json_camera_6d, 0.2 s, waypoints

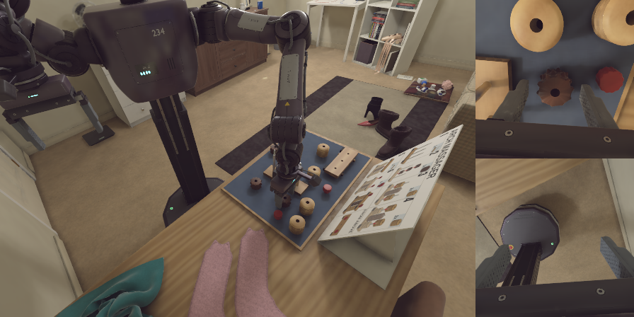R -380 -53 494, 9 73 68, -90 35 -26, 110. L 161 133 749, 9 73 68, -69 54 -48, 62. Base. Camera 662, -9 -73 -68
{"right": {"position": [-0.380, -0.053, 0.494], "rotation": [0.431, 0.590, -0.683, -0.898, 0.354, -0.261], "gripper": 0.110}, "left": {"position": [0.161, 0.133, 0.749], "rotation": [0.720, 0.428, -0.547, -0.689, 0.539, -0.485], "gripper": 0.062}, "base": [0.000, 0.000, 0.000]}

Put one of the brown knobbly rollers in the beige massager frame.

{"right": {"position": [-0.380, -0.053, 0.495], "rotation": [0.431, 0.589, -0.684, -0.898, 0.354, -0.261], "gripper": 0.110}, "left": {"position": [0.161, 0.135, 0.749], "rotation": [0.723, 0.424, -0.545, -0.685, 0.541, -0.488], "gripper": 0.022}, "base": [0.000, 0.000, 0.000]}
